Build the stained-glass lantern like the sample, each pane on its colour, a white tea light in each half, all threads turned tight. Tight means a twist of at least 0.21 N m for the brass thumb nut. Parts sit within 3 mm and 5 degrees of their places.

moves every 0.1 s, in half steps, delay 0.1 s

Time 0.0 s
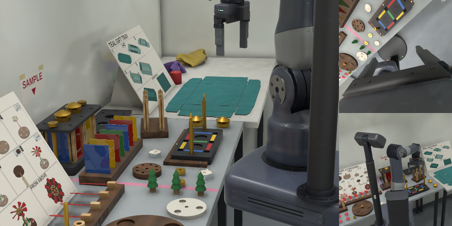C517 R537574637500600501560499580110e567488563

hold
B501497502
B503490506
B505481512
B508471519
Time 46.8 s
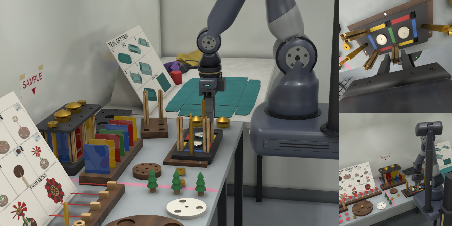C517 R523628655500600500522500597031e557492653

hold
hold
hold
R500498500
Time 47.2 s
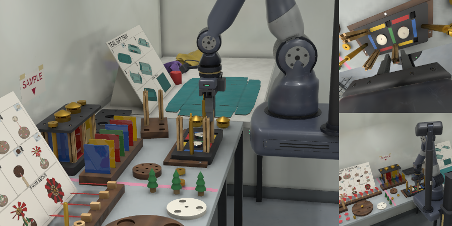C517 R523628655500600500522500597031e557492653

R502484499
R503468501
R503456501
R499452503
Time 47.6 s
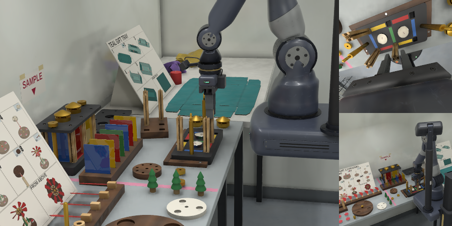C517 R523624655500600500522500597031e561491653

R486464514500498500500
R468482529500494500500
R444492549500492500500
R425494567500488500503
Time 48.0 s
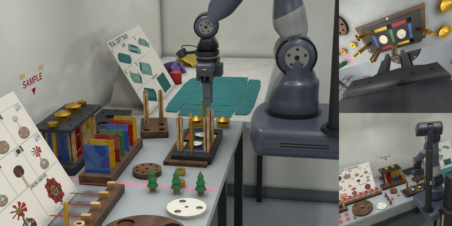C517 R520617658500600500521500598031e568489653

R413496580500486500500
R406496585500486500500
R405498587500486500500
R405498587501486502500
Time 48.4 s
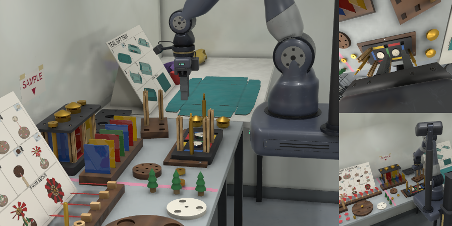C517 R502616674500600499511501599034e555493660

R404500585503484501500
R407500582503484501500
R420502571501488502500
R441504554501492502500
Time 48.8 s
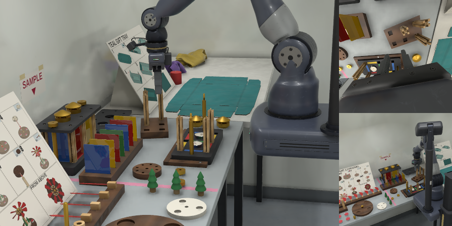C517 R481616693501600500500500600034e540501669

R465504532501494502500
R484502515
hold
hold
